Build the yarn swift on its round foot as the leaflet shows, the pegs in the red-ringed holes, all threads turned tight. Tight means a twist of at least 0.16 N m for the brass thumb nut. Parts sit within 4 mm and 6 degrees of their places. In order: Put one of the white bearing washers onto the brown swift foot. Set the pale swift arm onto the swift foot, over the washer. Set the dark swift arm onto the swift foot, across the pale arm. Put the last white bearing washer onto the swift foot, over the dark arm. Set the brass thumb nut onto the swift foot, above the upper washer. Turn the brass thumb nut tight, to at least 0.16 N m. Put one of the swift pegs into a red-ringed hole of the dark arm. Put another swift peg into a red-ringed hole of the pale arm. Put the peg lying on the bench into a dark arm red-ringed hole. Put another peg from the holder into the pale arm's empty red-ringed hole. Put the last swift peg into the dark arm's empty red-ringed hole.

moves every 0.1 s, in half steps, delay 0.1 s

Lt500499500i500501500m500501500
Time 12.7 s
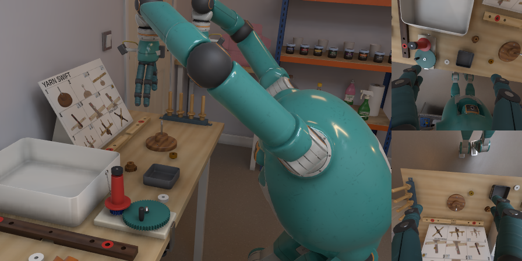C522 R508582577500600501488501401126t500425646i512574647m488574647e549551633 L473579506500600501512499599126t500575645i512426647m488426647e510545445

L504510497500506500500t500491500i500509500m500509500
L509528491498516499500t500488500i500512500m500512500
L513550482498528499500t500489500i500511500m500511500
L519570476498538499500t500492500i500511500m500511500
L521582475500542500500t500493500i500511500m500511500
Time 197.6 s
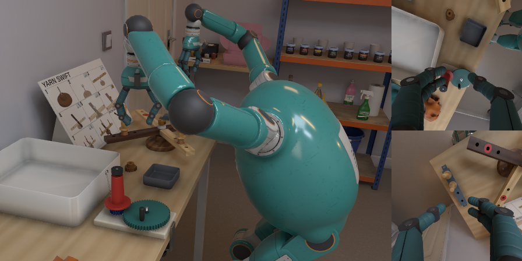C522 R501597647499600500438500422042t500470645i512529647m488529647e563567678 L468594492500600500600500505040t500530646i512472646m488472647e502566433

R530560499500478500500
R537578498500474500500
R539586497500472500500
R538588499500470500500
R537586498500472500500
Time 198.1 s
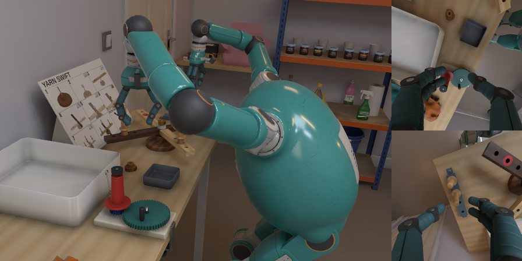C522 R509613646499600500455500411043t500469645i512530647m488530647e573574682 L468594492500600500600500505040t500530646i512472646m488472647e502566433

R532578498500476500500
R523560498500482500500
R516540499498488499500
R507520499
hold
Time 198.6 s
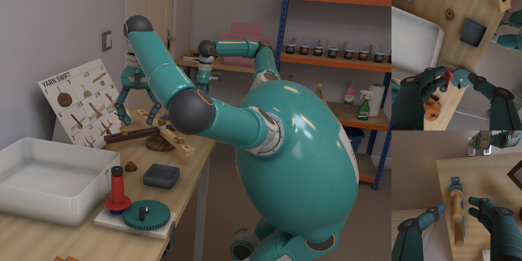C522 R516631646500600500473500404043t500469645i512530647m488530647e582579683 L468594492500600500600500505040t500530646i512472646m488472647e502566433

hold
hold
R500514500503500499500
R502528501
R502536501
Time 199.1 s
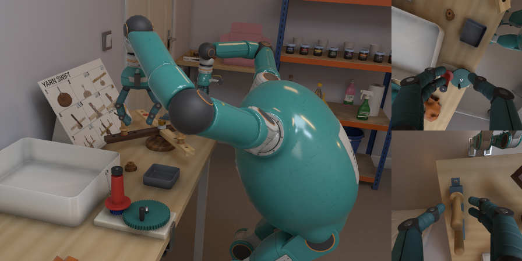C522 R517634645500600500474500403043t500469645i512530647m488530647e582579683 L468594492500600500600500505040t500530646i512472646m488472647e502566433

R499534502
R500532500
R500528500
R500516500
hold
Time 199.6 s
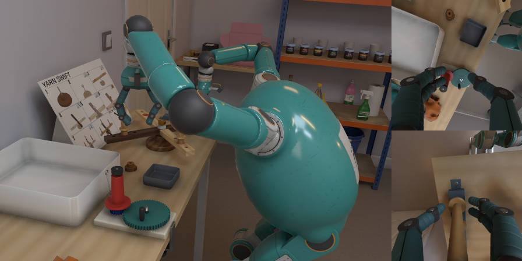C522 R517643646500600500474500403043t500469645i512530647m488530647e582579683 L468594492500600500600500505040t500530646i512472646m488472647e502566433

R500500500
hold
Rt500504500i500495500m500496500
Rm500495500
Rt500504500i500495500m500495500
Rt500504500i500495500m500495500
Rt500504500i500495500m500495500
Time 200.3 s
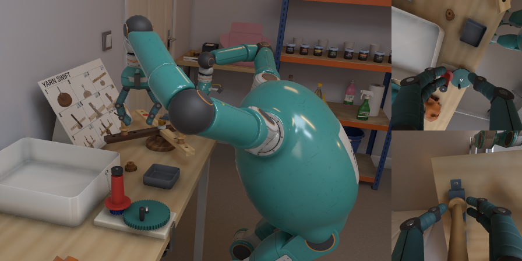C522 R517643646500600500474500403035t500473645i512525647m488526647e582579683 L468594492500600500600500505040t500530646i512472646m488472647e502566433

Rt500504500i500495500m500495500
Rt500499500i500494500m500495500
Rt500502499i500498499m500498499
Rt500508498i500495498m500496498
Rt500513496i500492497m500493497
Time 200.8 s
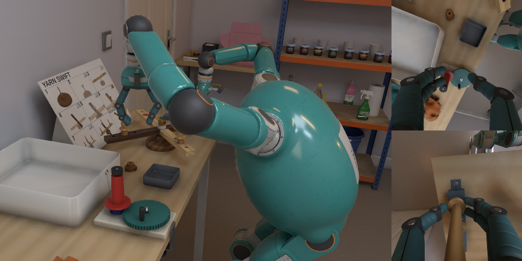C522 R517643646500600500474500403029t500474645i512521647m488521647e582579683 L468594492500600500600500505040t500530646i512472646m488472647e502566433

Rt500514496i500491497m500491498
Ri500490497m500491498
Rm500490497
hold
hold
R500476500
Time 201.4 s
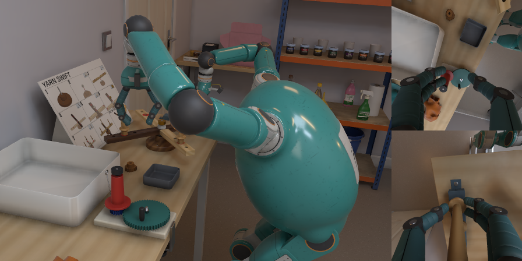C522 R517643646500600500474500403026t500477645i512520647m488521646e582579683 L468594492500600500600500505040t500530646i512472646m488472647e502566433

R500450500
R498424499
R494406495
R481402489498500499500
R464408482e448470492
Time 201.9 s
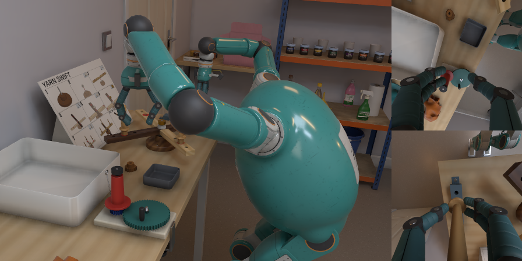C522 R516625645500600500474500403026t500477645i512520647m488521646e581578683 L468594492500600500600500505040t500530646i512472646m488472647e502566433

R444420473
R428434465
R418456458
R412472457
R408488455
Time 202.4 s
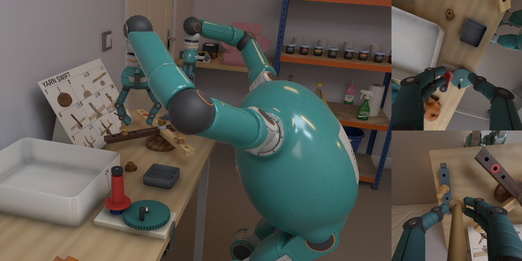C522 R498608636501600500474500403026t500477645i512520647m488521646e561568678 L468594492500600500600500505040t500530646i512472646m488472647e502566433

R407498454e414476458
R405508453e418482453
R407516454e419492451
R408526455e420502450
R412530457e427504449
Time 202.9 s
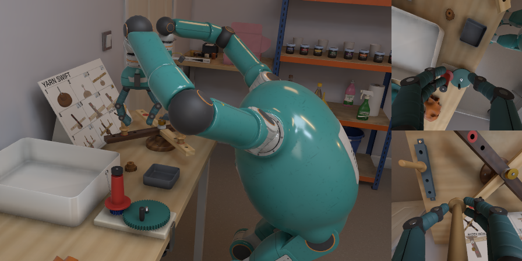C522 R473609624501600500474500403026t500477645i512520647m488521646e537563666 L468594492500600500600500505040t500530646i512472646m488472647e502567433

R421540461
R434542467
R460542482
R484534492
R496520498
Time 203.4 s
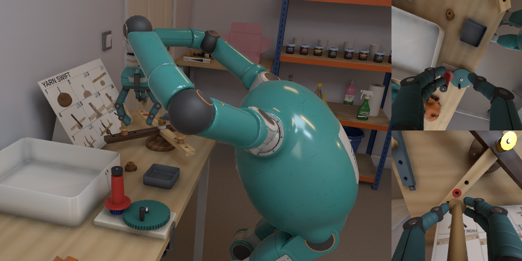C522 R456620616501600500474500403026t500477645i512520647m488521646e520566655 L468594492500600500600500505040t500530646i512472646m488472647e502566433

hold
R500500500
hold
R502500501
R507512499
R512522499
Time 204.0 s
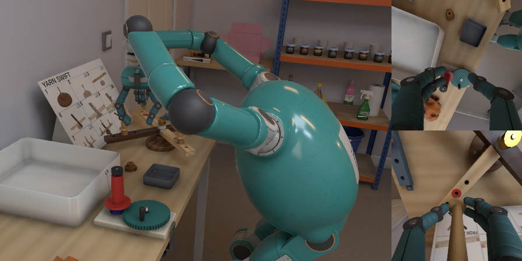C522 R456622616500600500474500403026t500477645i512520647m488521646e520568656 L468594492500600500600500505040t500530646i512472646m488472647e502566433

R510522498
R505516498
R503514499
R502514501
R500512500
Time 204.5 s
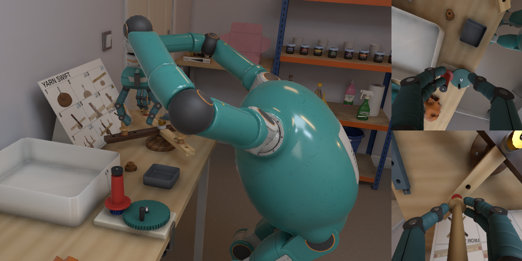C522 R458626615500600500474500403026t500477645i512520647m488521646e521569657 L468594492500600500600500505040t500530646i512472646m488472647e502566433

R500512500
R500512500e500500500
R500510500e501496498
R500504500
R500502500
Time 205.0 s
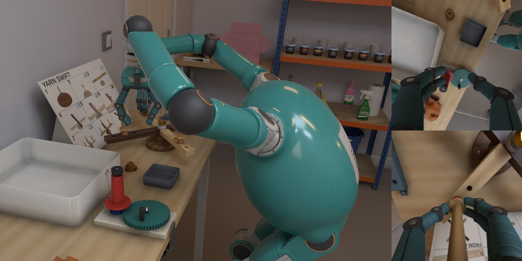C522 R458630616500600500474500403026t500477645i512520647m488521646e521570658 L468594492500600500600500505040t500530646i512472646m488472647e502566433

hold
hold
Rt500506499i500495499m500495499
Rt500501500i500499500m500499500
Rt500499500i500502500m500502500
Rt500498500i500503500m500503500
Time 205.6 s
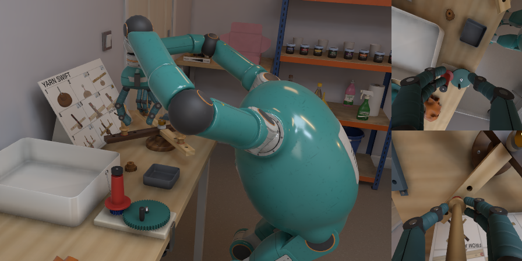C522 R458630616500600500474500403028t500476646i512521647m488521647e521570658 L468594492500600500600500505040t500530646i512472646m488472647e502567433

Rt500497500i500504500m500504500
Rt500495500i500506500m500505500
Rt500497500
Rt500498500m500503500
hold
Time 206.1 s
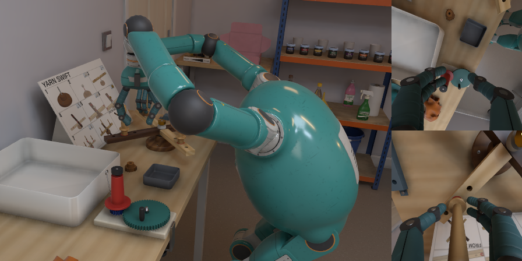C522 R458630616500600500474500403039t500471646i512528647m488527647e521570658 L468594492500600500600500505040t500530646i512472646m488472647e502567433

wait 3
R500474500t500498500i500502500m500502500
R500444500
R501416498
R504400500
R515400510e518460491
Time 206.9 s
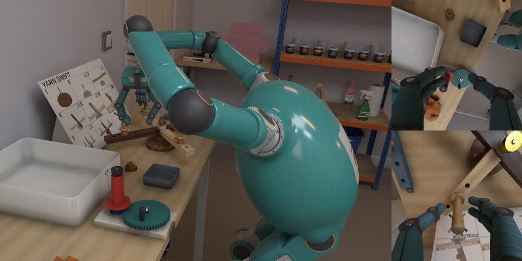C522 R458622616500600500474500403043t500470646i512530647m488529647e521566656 L468594492500600500600500505040t500530646i512472646m488472647e502567433

R530412521e531462504
R554438540e549478531
R576468555500500500500e568494553
R585496562e580506564
R587516563
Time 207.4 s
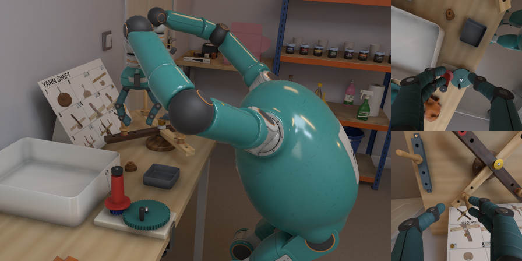C522 R469600623500600500474500403043t500469646i512530647m488530647e532559661 L468594492500600500600500505040t500530646i512472646m488472647e502566433

R585530562
R584540561
R581548558
R577554556
R569560550
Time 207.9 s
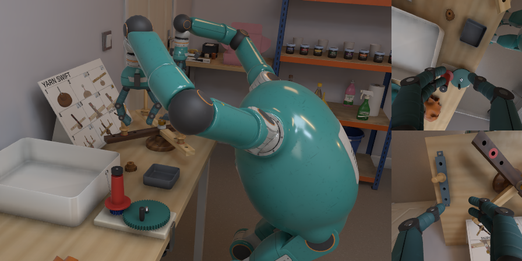C522 R492608640499600500474500403043t500469646i512530647m488530647e556567677 L468594492500600500600500505040t500530646i512472646m488472647e502566433

R558566542
R534572526
R513574511
R501564503
R500548500
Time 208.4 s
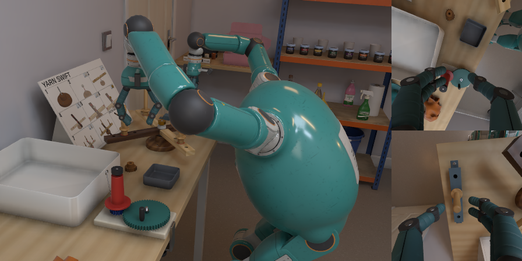C522 R505624649500600500474500403043t500469646i512530647m488530647e572576682 L468594492500600500600500505040t500530646i512472646m488472647e502566433

R500526500
hold
hold
hold
hold
R500514500
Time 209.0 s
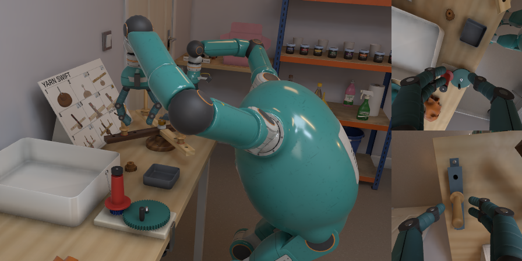C522 R505633649500600500474500403043t500469646i512530647m488530647e572577683 L468594492500600500600500505040t500530646i512472646m488472647e502566433

R500528500
R500534500
R500534500
R500532500502500501500
R500528500
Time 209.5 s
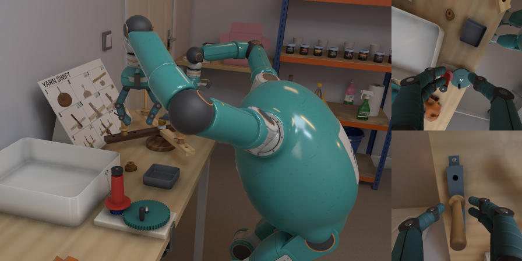C522 R505640649500600500474500403043t500469646i512530647m488530647e572578683 L468594492500600500600500505040t500530646i512472646m488472647e502566433

R501518498
hold
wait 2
R499500502
R497502501
hold
